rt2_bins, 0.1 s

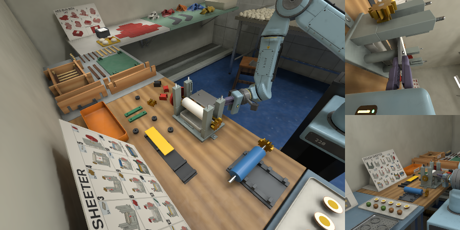R 362 -386 105, 94 -34 1, 0 1 100, 5. Base. Camera 816 -103 539, -41 -59 -70, -78 62 -6

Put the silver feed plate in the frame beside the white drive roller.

0 128 128 128 129 128 128 200 128 128 128
